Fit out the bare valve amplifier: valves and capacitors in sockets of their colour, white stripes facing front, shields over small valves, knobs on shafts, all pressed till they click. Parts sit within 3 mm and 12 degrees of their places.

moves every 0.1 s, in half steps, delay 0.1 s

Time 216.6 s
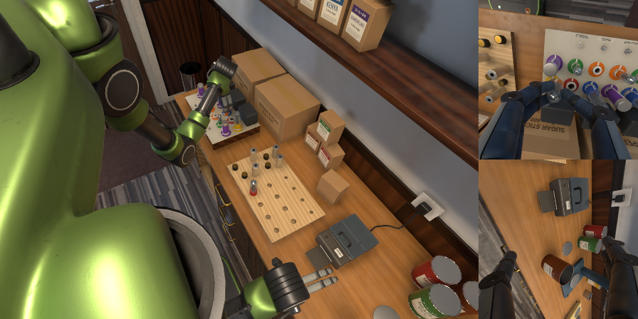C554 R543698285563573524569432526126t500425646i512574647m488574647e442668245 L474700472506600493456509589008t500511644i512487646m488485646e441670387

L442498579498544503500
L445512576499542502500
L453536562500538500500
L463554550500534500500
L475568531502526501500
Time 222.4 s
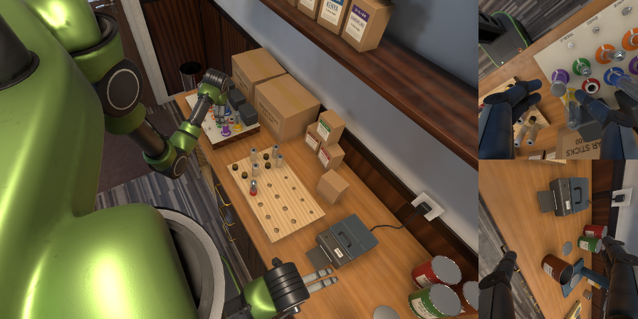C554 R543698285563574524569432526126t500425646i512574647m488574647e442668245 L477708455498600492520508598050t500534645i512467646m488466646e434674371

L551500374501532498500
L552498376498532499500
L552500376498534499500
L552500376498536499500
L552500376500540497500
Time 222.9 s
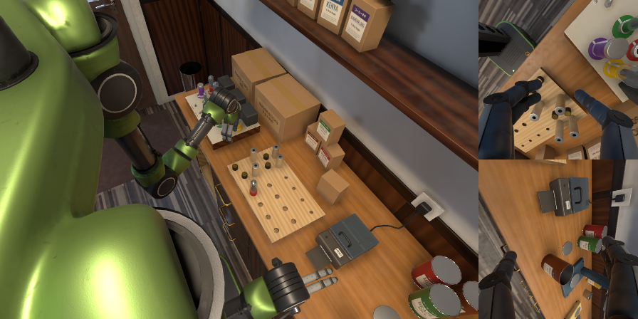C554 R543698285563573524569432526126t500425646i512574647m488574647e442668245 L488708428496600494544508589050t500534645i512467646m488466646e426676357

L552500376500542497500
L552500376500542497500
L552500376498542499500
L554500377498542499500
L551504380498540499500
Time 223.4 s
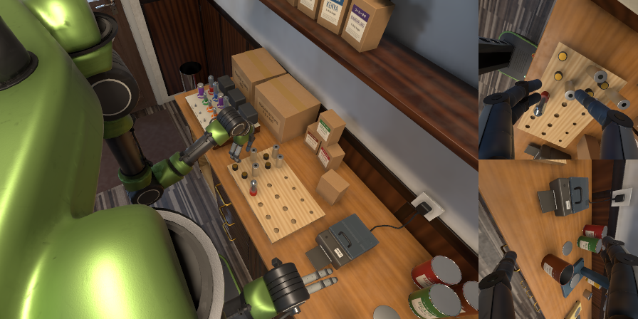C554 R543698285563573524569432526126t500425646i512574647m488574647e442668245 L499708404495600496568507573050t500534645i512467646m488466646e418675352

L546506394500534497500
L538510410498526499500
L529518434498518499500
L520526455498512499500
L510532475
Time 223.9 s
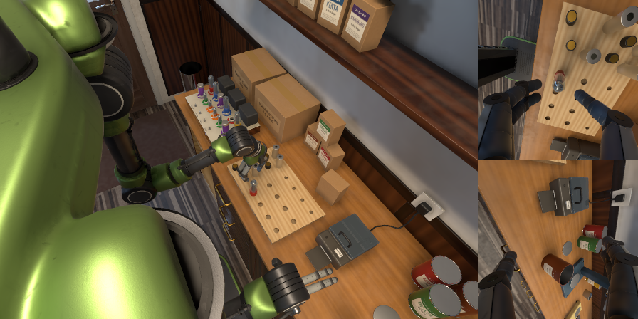C554 R543698285563573524569432526126t500425646i512574647m488574647e442668245 L507711386495600497581506559050t500534645i512467646m488466646e415675354

L503530490
L500520497
hold
hold
hold
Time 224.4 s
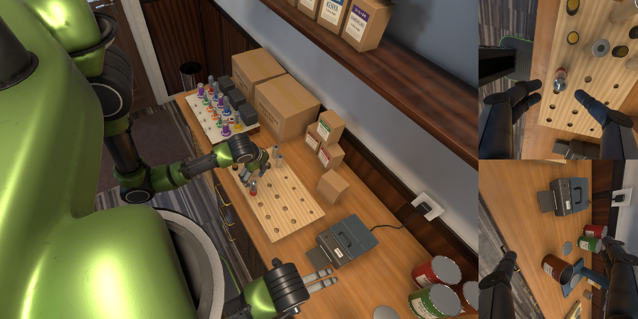C554 R543698285563573525569432526126t500425646i512574647m488574647e442668245 L507715384495600496581506558050t500534645i512467646m488466646e414675354

hold
hold
L499500502
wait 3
L500510500t500496500i500504500m500504500
L502522501t500495500i500505500
L502538501m500504500
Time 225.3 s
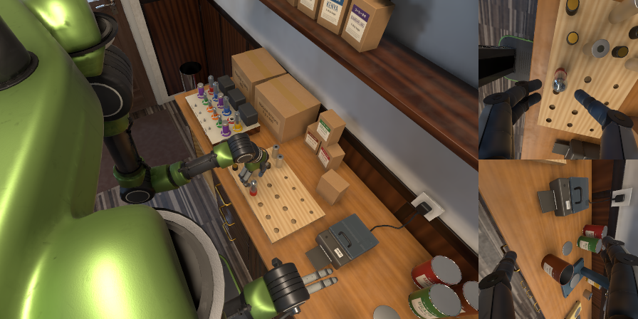C554 R543698285563573525569432526126t500425646i512574647m488574647e442668245 L508716385495600496581506558047t500532645i512469646m488468646e414675354

L500546503t500495500i500505500m500504500
L499546502t500495500i500505500m500504500
L498540499t500495500i500505500m500504500
L498526499t500495500i500505500m500504500
Lt500495500i500505500m500504500
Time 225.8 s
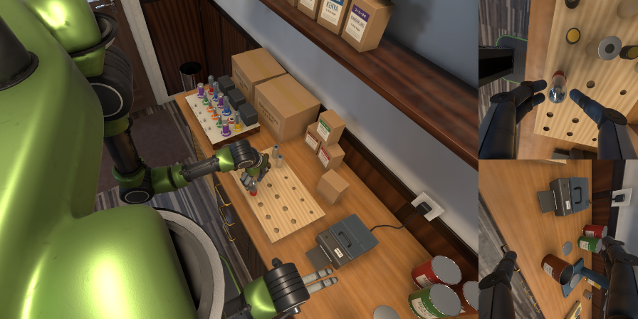C554 R543698285563573524569432526126t500425646i512574647m488574647e442668245 L508726385495600496581506558032t500524645i512476646m488474646e413675354

Lt500495500i500505500m500504500
Lt500495500i500505500m500504500
Lt500501500i500505500m500504500
L498496499t500501500i500499500m500504501
L498484499i500499500m500504501
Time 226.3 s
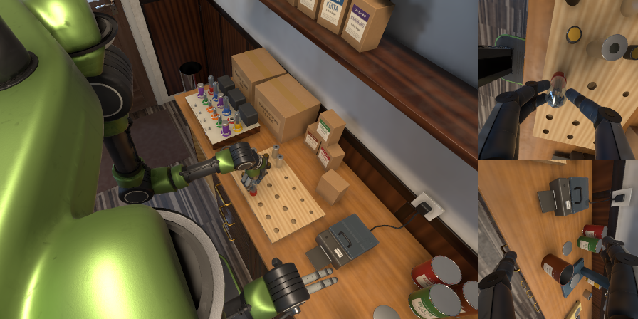C554 R543698285563573525569432526126t500425646i512574647m488574647e442668245 L508726385495600496581506558024t500521646i512481647m488479646e413675354

L498466503500498500500m500505500
L490450515500490500500t500493498i500506498m500505498
L482442532500482500500t500483493i500514495m500511495
L469442555500470500500t500476489i500519493m500517493
L457446573500462500500t500478490
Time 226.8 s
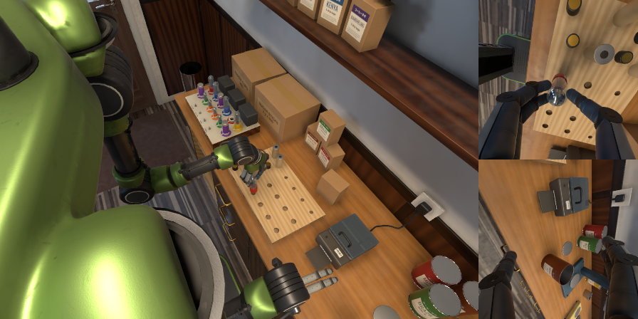C554 R543698285563573525569432526126t500425646i512574647m488574647e442668245 L506718388495600496577506564021t500520645i512482646m488482646e414675353

L453454582500456500500m500517493
L451462584500454500500t500477490i500520492m500520492
L454468581502452501500t500474488i500523491m500522491
L455470579502452501500t500471485i500525489m500524489
L459472575502452501500
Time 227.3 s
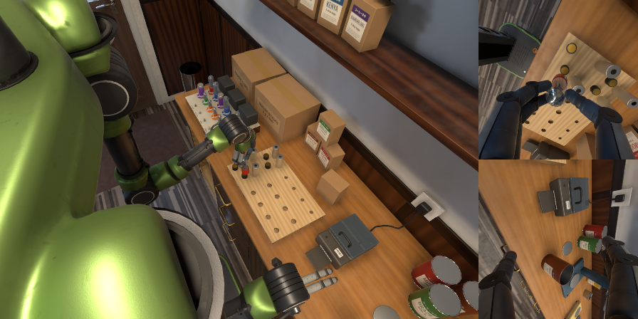C554 R543698285563573525569432526126t500425646i512574647m488574647e442668245 L496709406497600494552506585020t500519644i512482646m488482646e418675352

L460474573502452501500
L461476569502450501500
L461476569502450501500
L461476566500452500500
L462476567500452500500
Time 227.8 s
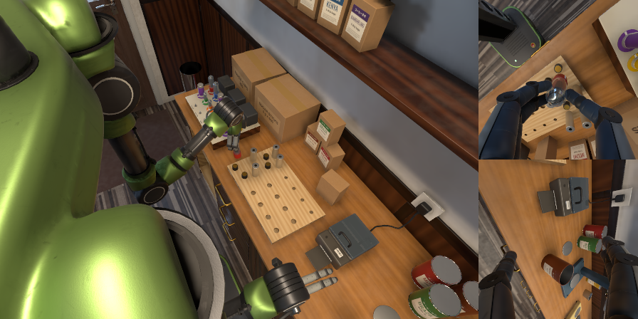C554 R543698285563573525569432526126t500425646i512574647m488574647e442668245 L488704421499600494517506598019t500518644i512482646m488482646e424676355

L461476566502452501500
L464476565502452501500
L462476567502452501500t500474487i500523490m500522490
L464474568499452502500m500523490
L465474570499452502500t500476489i500521491m500521491
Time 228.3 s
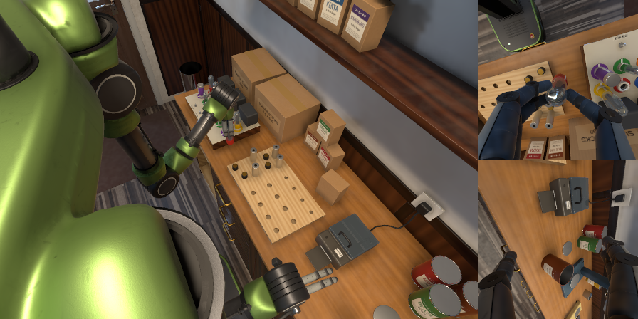C554 R543698285563573525569432526126t500425646i512574647m488574647e442668245 L480699436502600494481506598019t500519644i512482646m488482646e431676363

L469474572500452503500t500479491i500519493m500518492
L473474576502452501500
L478474582502452501500
L487472587502450501500t500481492i500518493m500517493
L496472592500452500500
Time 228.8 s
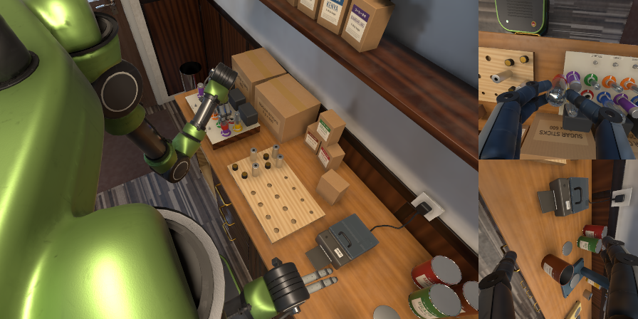C554 R543698285563573525569432526126t500425646i512574647m488574647e442668245 L474693453504600494447507585020t500519644i512482646m488482646e440673378

L511474596500454500500
L524480595500456500500
L532492589502456501500t500479491i500519492m500519492
L532506579502458501500t500476489i500522491m500521491
L527526562502460501500t500473487i500524490m500523490
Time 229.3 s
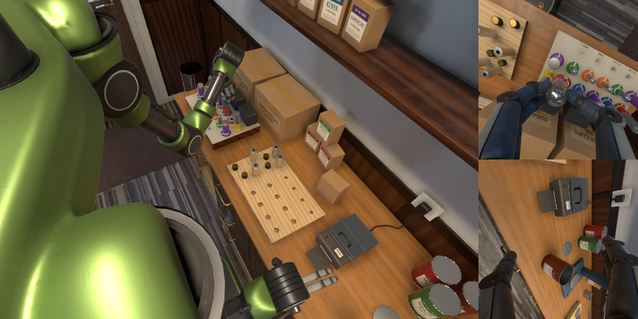C554 R543698285563573524569432527126t500425646i512574647m488574647e442668245 L478690474505600495421507562020t500519644i512482646m488482646e450664397

L521540547502462501500t500472486i500525489m500524489
L512554530503460500500
L508558519501460498500
L504556508501464498500
L502546501500472500500
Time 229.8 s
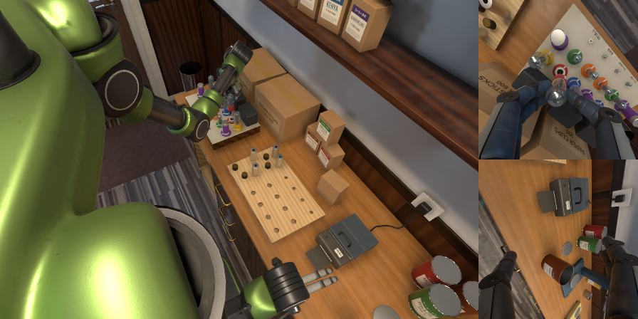C554 R543698285563573524569432526126t500425646i512574647m488574647e442668245 L482701483506600497407506536019t500518644i512482646m488482646e453659404

L500540497
L500532497t500477490i500521491m500520491
L500520497501498498500t500481493i500518493m500517493
hold
hold
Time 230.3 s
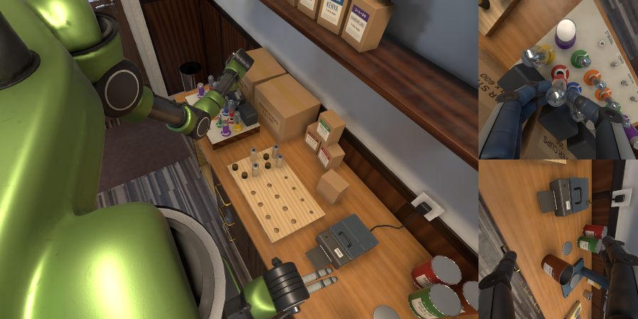C554 R543698285563573524569432527126t500425646i512574647m488574647e442668245 L482708483506600498404506526020t500519644i512482646m488482646e453659405

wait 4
L498496496
hold
hold
hold
L497500490500506500500
L497504485502510501500
L497508485
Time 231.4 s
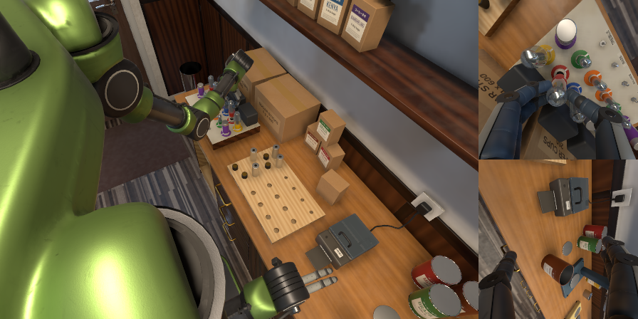C554 R543698285563573524569432527126t500425646i512574647m488574647e442668245 L482709482506600498404506528020t500519645i512482646m488482646e453660403

L497508490
L499510494
L500514497
L499516502
L499518504
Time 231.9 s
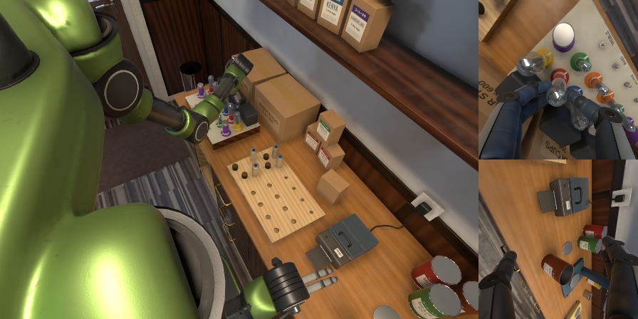C554 R543698285563573524569432526126t500425646i512574647m488574647e442668245 L482712481505600499405506531020t500519645i512482646m488482646e452661402

L498518506t500479491i500519492m500518492
L499522504t500476489i500521491m500521491
L498526503t500473487i500523490m500523490
L499530502t500472486i500524490
Lt500471485
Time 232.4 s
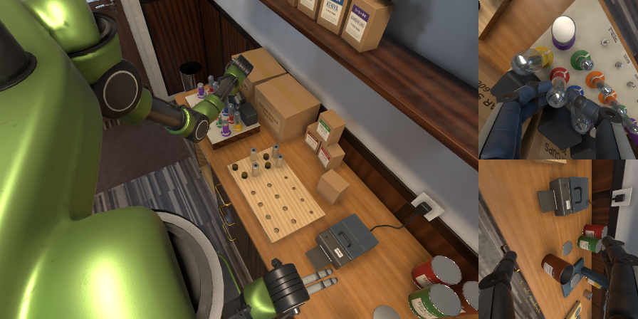C554 R543698285563573525569432526126t500425646i512574647m488574647e442668245 L482713482506600499405506531019t500519644i512483645m488482645e453660403

hold
hold
hold
L495506496
L495494496
L497492498
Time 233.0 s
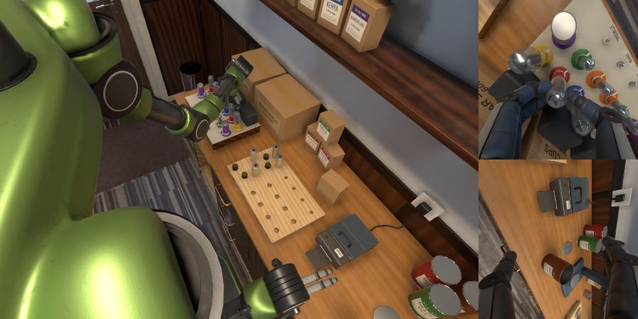C554 R543699285563573525569432526126t500425646i512574647m488574647e442668245 L482714483506600499405506531019t500519644i512483645m488482646e453660403

hold
Lt500473487i500522491m500521491
Lt500479491i500518494m500517494
Lt500477490i500519493m500519493
Lt500474487i500522491m500521491
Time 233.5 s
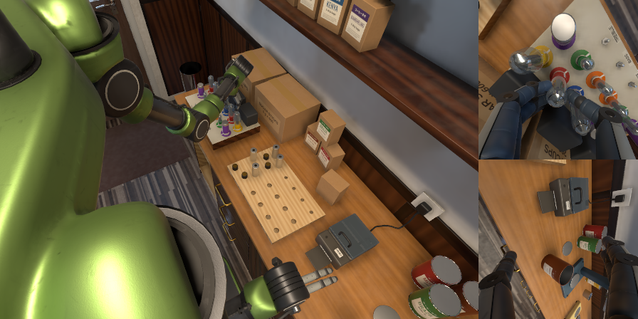C554 R543698285563573524569432526126t500425646i512574647m488574647e442668245 L482714483506600498405506531020t500519644i512482646m488482646e453660403

L500496497t500486494i500512496m500511496
L498498496t500500499i500501500m500501500
L498500496t500501500i500499500m500499500
L497498498t500502500i500497500m500497500
L497490498t500503500i500496500m500496500
L500476497500502500500t500508500i500491500m500491500
L502458494500506500500t500512501i500487501m500486500
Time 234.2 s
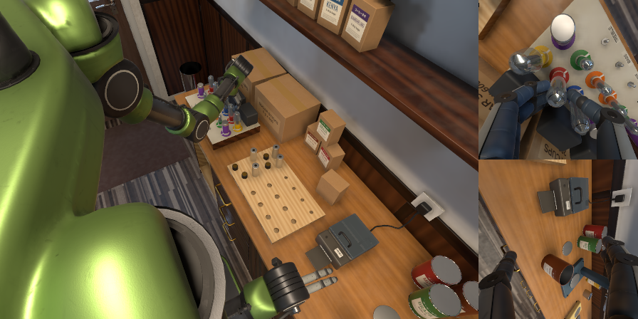C554 R543698285563573524569432527126t500425646i512574647m488574647e442668245 L482712483506600498405506531031t500524644i512477646m488476646e453660403

L506440487500514500500m500490500
L512436472500522500500t500506501
L520446452500528500500
L531466432500532500500
L539484416500536500500t500501500
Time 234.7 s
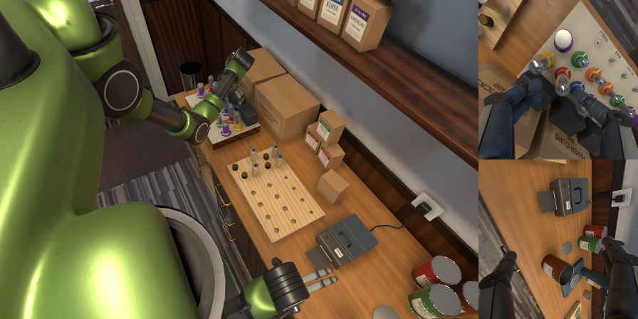C554 R543698285563573524569432527126t500425646i512574647m488574647e442668245 L484702477505600498410506543050t500534646i512466647m488467647e453663398

L544502402500540500500
L548516395500542500500
L550524392500544500500
L551528390497546500500
L551530390498546499500
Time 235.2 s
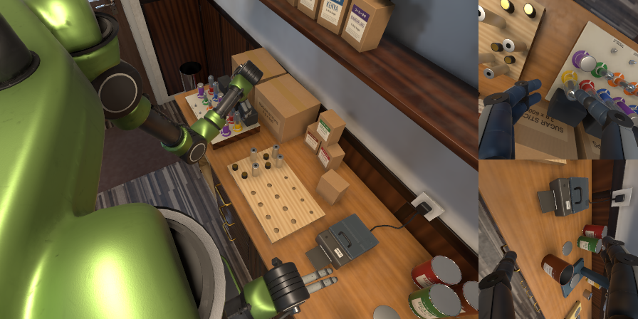C554 R543698285563573524569432526126t500425646i512574647m488574647e442668245 L495703456504600497427505569051t500535646i512466647m488467647e450670382

L551534390498544499500
L549540393500540500500
L544546402500534500500
L535550423500526500500
L523556449498518499500
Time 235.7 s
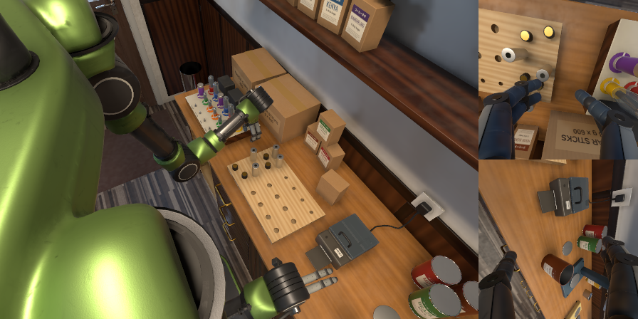C554 R543698285563573524569432526126t500425646i512574647m488574647e442668245 L506712434502600496451505587051t500535646i512466647m488467647e445673370

L512552472
L503544487
L499528494
L498514499
hold
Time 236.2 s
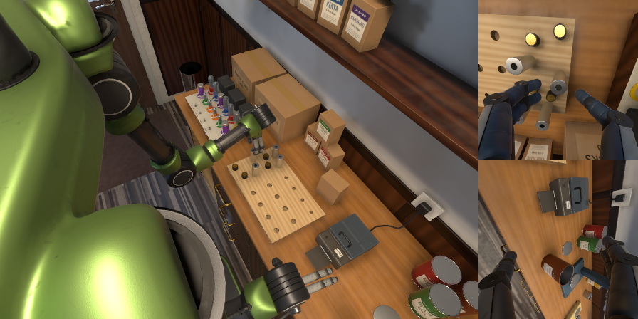C554 R543698285563574524569432526126t500425646i512574647m488574647e442668245 L508722429502600495456506590051t500535646i512466647m488467647e443674368

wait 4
L497500500
hold
hold
L498498499
hold
hold
L500504500t500495500i500505500m500505500
L500512500
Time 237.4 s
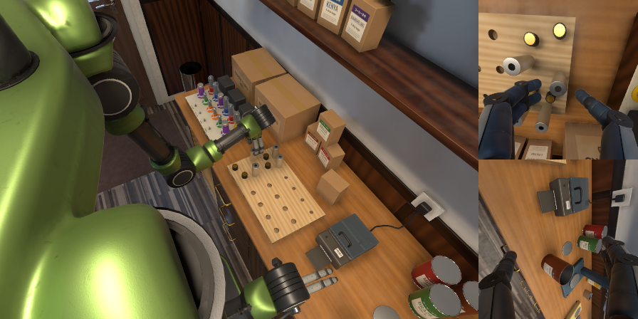C554 R543698285563573524569432526126t500425646i512574647m488574647e442668245 L508722429502600495457506590050t500534646i512467647m488467647e443674368

L500522500t500495500i500505500m500505500
L498528499t500495500i500506500m500505500
L498530499t500495500i500506500m500505500
L498526499t500495500i500506500m500505500
L498516499t500495500i500506500m500505500
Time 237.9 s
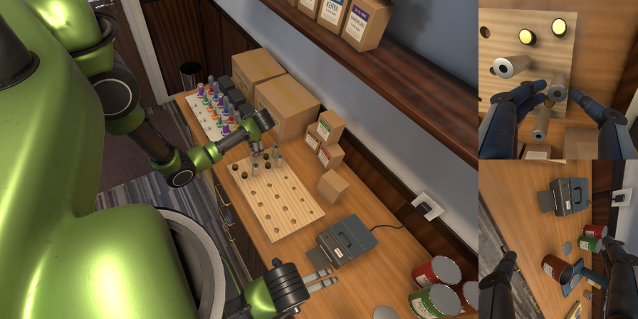C554 R543698285563573524569432526126t500425646i512574647m488574647e442668245 L508728429502600495456506590032t500525646i512477647m488476647e443674368

Lt500495500i500506500m500505500
Lt500495500i500506500m500505500
Lt500495500i500502500m500505500
Lt500500499m500505500
L498498499t500488495i500511496m500508497
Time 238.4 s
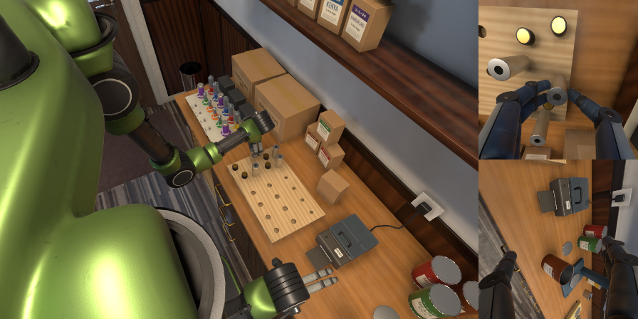C554 R543698285563573524569432526126t500425646i512574647m488574647e442668245 L508729429502600495457506590025t500522646i512480647m488481647e443674368

L498484499t500477489i500520492m500516493
L497466500t500476490m500517493
L491444508
L481426518t500479491
L467418535
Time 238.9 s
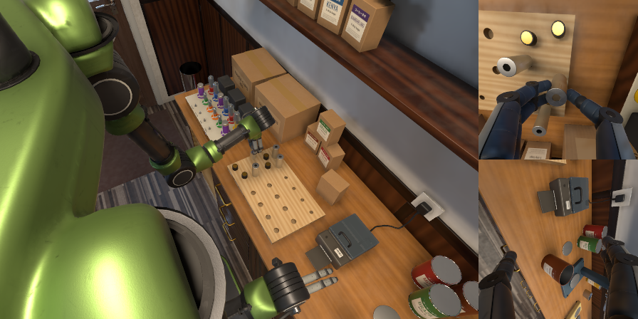C554 R543698285563573524569432526126t500425646i512574647m488574647e442668245 L507721431503600495456506590021t500519644i512481646m488481646e443674369

L453416552
L437424570t500478491i500519493m500519493
L428432581
L422440589
L420446592
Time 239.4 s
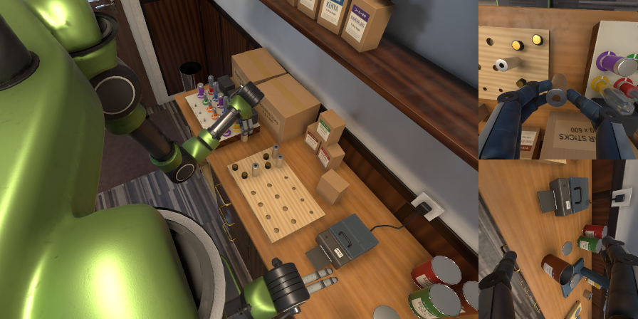C554 R543698285563573525569432526126t500425646i512574647m488574647e442668245 L493704447503600494456506590021t500519644i512482646m488481646e443673374

L418448594t500476490i500520492m500520492
L417450592t500475489m500522491
L418454591i500521491
L422460586
L432472576
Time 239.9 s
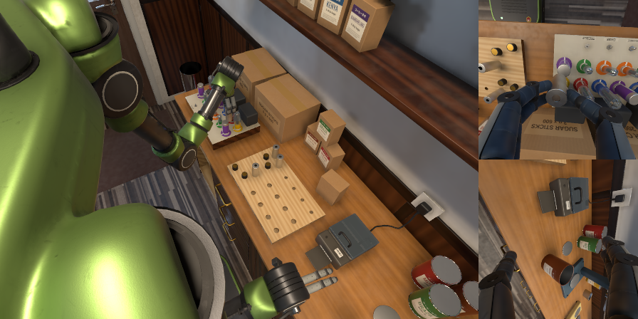C554 R543698285563573525569432526126t500425646i512574647m488574647e442668245 L477695466503600494457507590021t500519644i512482646m488481646e443671384

L442486564
L457508545
L473526527
L486532512
L495530503
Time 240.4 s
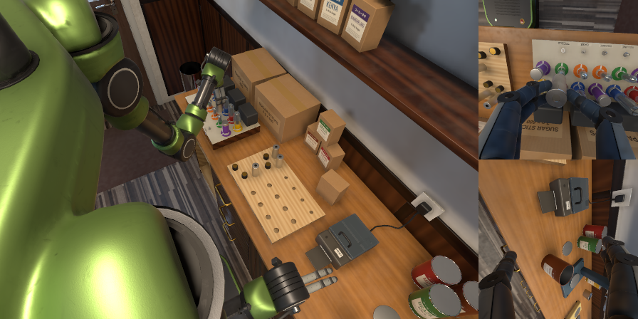C554 R543698285563573524569432527126t500425646i512574647m488574647e442668245 L468698476503600494457506590021t500519644i512482646m488481646e441669389

L498520499
hold
hold
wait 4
L498496496
hold
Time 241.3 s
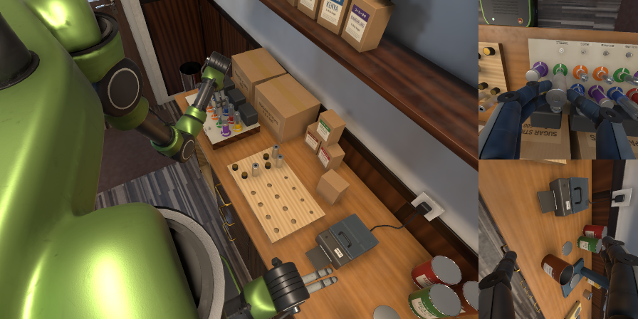C554 R543698285563573524569432526126t500425646i512574647m488574647e442668245 L468700476503600494456506590021t500519644i512482646m488481646e441670388

hold
L500498497
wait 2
L500508497501502498500
L500518497
L498530496
L498536496
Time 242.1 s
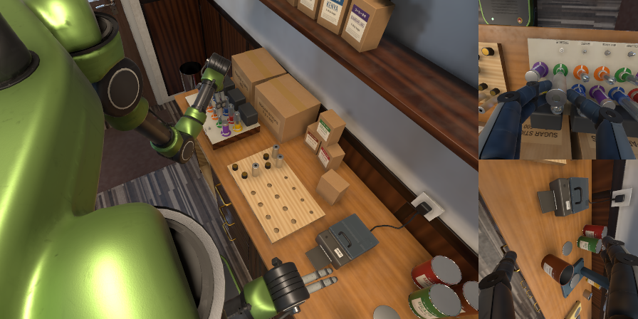C554 R543698285563573524569432526126t500425646i512574647m488574647e442668245 L469702476503600495457506590021t500519644i512482646m488481646e440670387

L498544496t500476490m500523490
L500548497
L500546497
L500542497
L500532497
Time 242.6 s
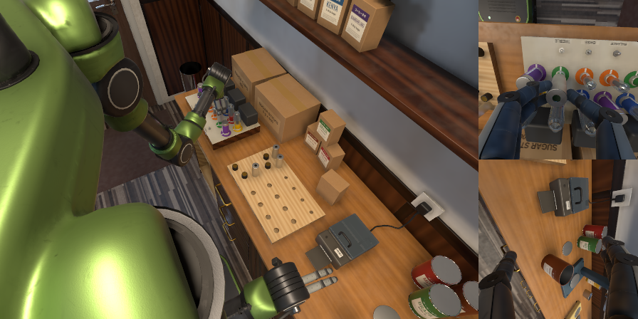C554 R543698285563574524569432526126t500425646i512574647m488574647e442668245 L469713476503600495457506590021t500519644i512483646m488481646e439671385

L498524499t500478491i500519492m500521491
L498512499t500480492i500517493m500519492
hold
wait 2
L498498496500498500500
L497500498
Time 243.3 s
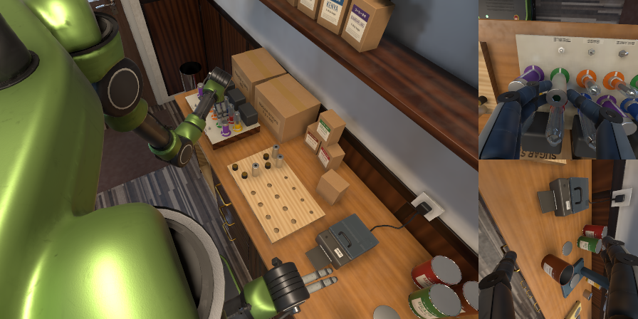C554 R543698285563574524569432526126t500425646i512574647m488574647e442668245 L469716476503600495457506590021t500520644i512483646m488481646e439671385

L498504499
L498506499
L498508499
L500508497
L498508496t500479492i500518493m500520491
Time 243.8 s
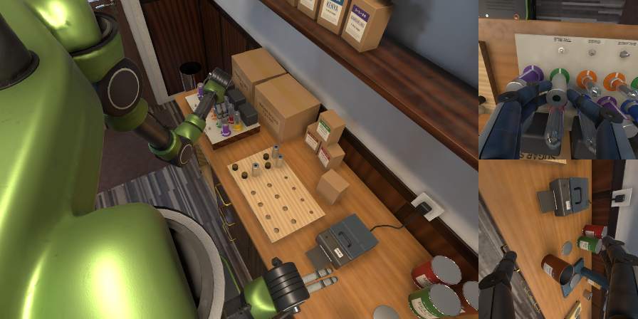C554 R543698285563573524569432526126t500425646i512574647m488574647e442668245 L469717476503600495457506590021t500520644i512483646m488481646e439671385

Lt500476490i500520492m500523490
Lt500473487i500522490m500525488
Lt500471487i500524490m500526488
Li500523490
hold
L497502498
L495494496
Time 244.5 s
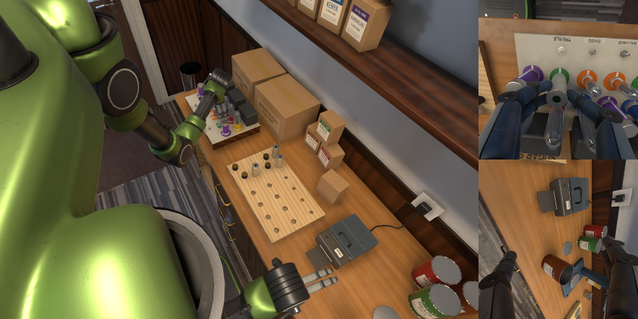C554 R543699285563573524569432526126t500425646i512574647m488574647e442668245 L469717476503600495457506590020t500519644i512483646m488481646e439671385

L495492496
L497492498
L500496497t500477490i500519492m500522490
L500500497t500480492i500516494m500519492
L500506497
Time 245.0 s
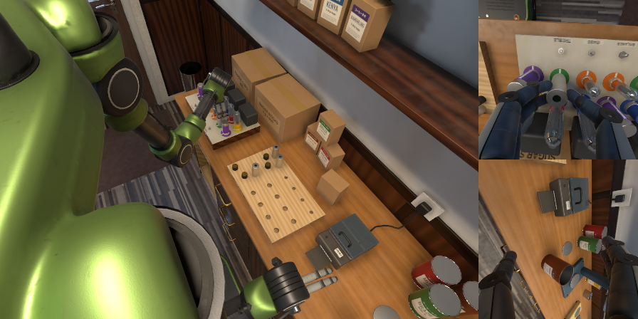C554 R543698285563573524569432527126t500425646i512574647m488574647e442668245 L469716476503600495456506590021t500520644i512483646m488481646e439671385

L498508499
L498508499
L497508498t500477491i500519493m500522491
Lt500474488i500521491m500524489
Lt500471487i500523490m500526488
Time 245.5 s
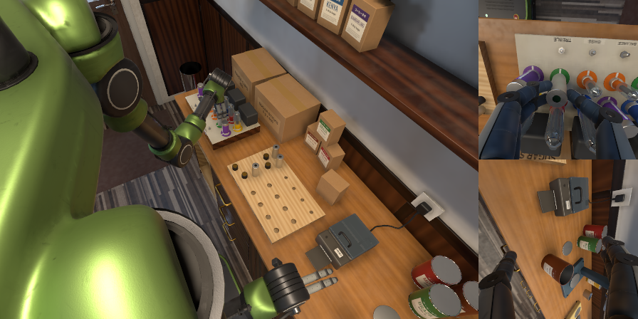C554 R543698285563573525569432526126t500425646i512574647m488574647e442668245 L469717476503600495457506590020t500519644i512483646m488481646e439671385

hold
Lt500472487
L498506499
L497500498
L496492499
hold
Lt500474489i500522491m500525489
L500498497t500480492i500517493m500520491
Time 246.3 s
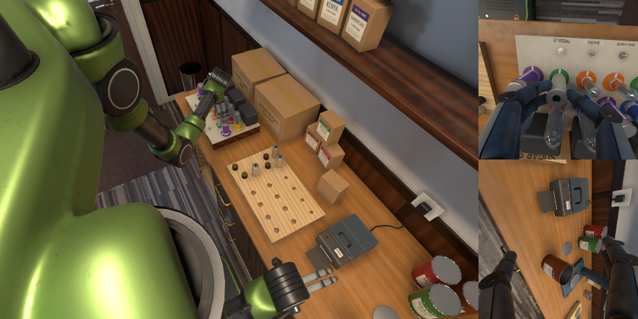C554 R543698285563574524569432527126t500425646i512574647m488574647e442668245 L468716476503600495457506590020t500519644i512483646m488481646e439671385

L500502497t500481493i500516494m500520492
L500508497
L498510499t500480492m500519492
Lt500478491i500517493m500520491
Lt500480492i500516494m500519492
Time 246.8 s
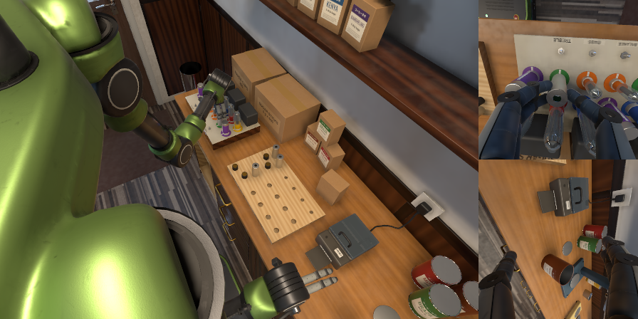C554 R543698285563573524569432526126t500425646i512574647m488574647e442668245 L468718476503600495457506590021t500520645i512483646m488481646e439671385

hold
hold
L498504496
L497510495
L497514498
L497516498
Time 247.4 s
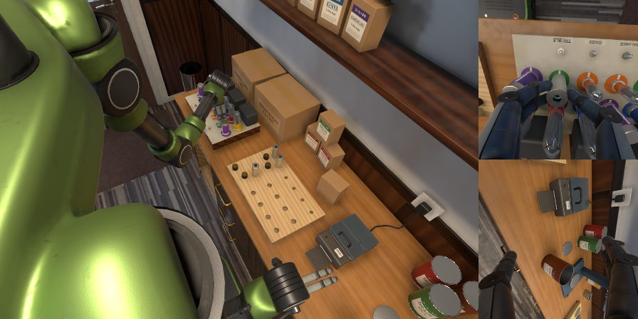C554 R543698285563573524569432526126t500425646i512574647m488574647e442668245 L468719476503600495457506590021t500520645i512483646m488481646e439671384

L497520498t500477490i500518493m500522491
L497524498t500474488i500521491m500524489
L497524498t500471486i500523490m500526488
Lt500470485m500523491
Li500524490
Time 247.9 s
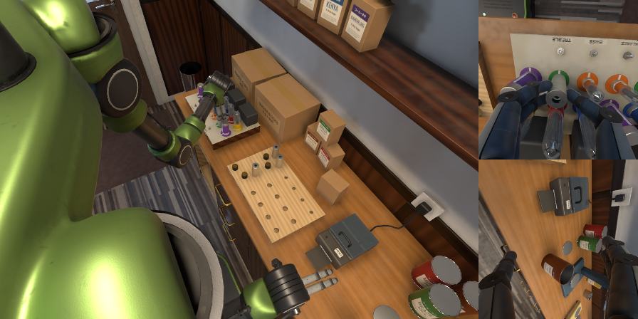C554 R543699285563573525569432526126t500425646i512574647m488574647e442668245 L468720476503600496457505590020t500518644i512483646m488480645e439671384

Lt500471485
hold
hold
L498506496
L498494496
L498492496499500502500
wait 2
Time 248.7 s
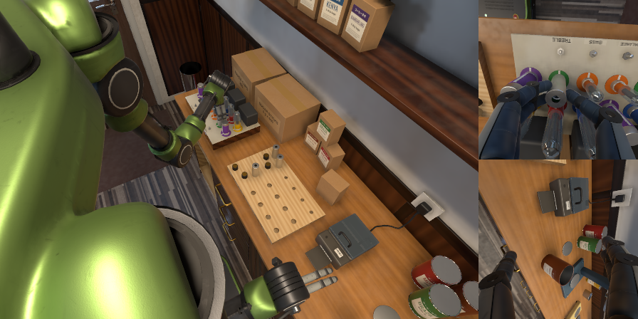C554 R543698286563574524569432527126t500425646i512574647m488574647e442668245 L468720476503600495456506590020t500518644i512482646m488480646e439671384

hold
L498496496t500478490i500519492m500519493
L498498496t500492497i500506498m500507498
Lt500501500i500499500m500499500
L497496498t500502500i500498500m500498500
L497482498t500502500i500497500m500497500
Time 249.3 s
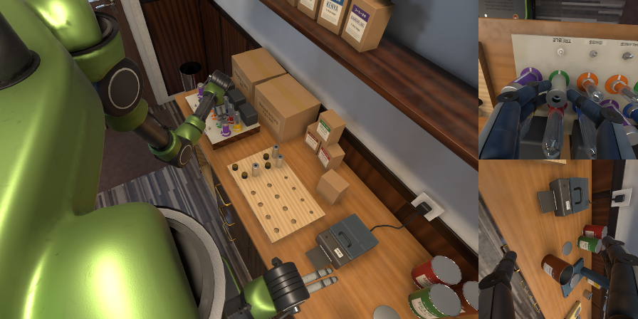C554 R543698285563573524569432526126t500425646i512574647m488574647e442668245 L468719476503600495456506590025t500521644i512481646m488478646e439671384

L498466496t500503500i500496500m500496500
L503452487500504500500t500513501i500486500m500488500
L511450473500508500500t500512501
L521460448500512500500m500493500
L533474426500516500500
